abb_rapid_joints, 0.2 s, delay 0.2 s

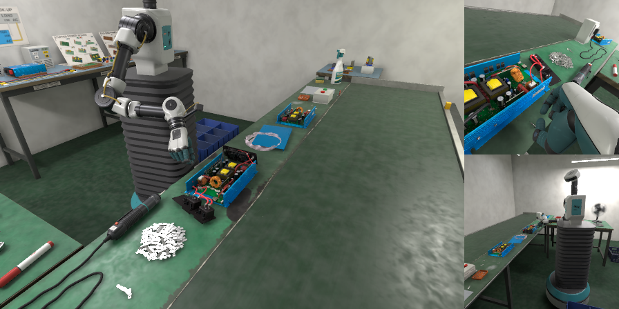R joints -8 40 101 -2 -68 101, 419 -514 45, 36 4 -93, 21 -98 4, 1, tips 18 35 106, 19 58 108, 7 43 74, -10 40 66, -22 39 59. Torso joints 330. Base. Camera 812 -1299 556, -26 84 -48, 96 29 0
MoveAbsJ [-8.2,39.6,101.3,-1.8,-68.5,100.6], vmax, fine, tool0;
g_MoveTo 0.7;
Set_thumb [17.8,35.2,106.2];
Set_index [18.6,58.4,107.7];
Set_middle [6.7,43.4,74.2];
Set_ring [-10.0,40.1,66.0];
Set_little [-21.7,39.4,59.2];
Set_torso [330.1];
Set_base [0.0,0.0,0.0];

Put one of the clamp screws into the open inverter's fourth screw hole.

MoveAbsJ [-3.1,30.1,96.6,-15.5,-75.2,113.2], vmax, fine, tool0;
g_MoveTo 0.8;
Set_index [17.9,57.6,108.0];
Set_middle [6.6,43.5,74.3];
Set_little [-21.8,39.4,58.9];
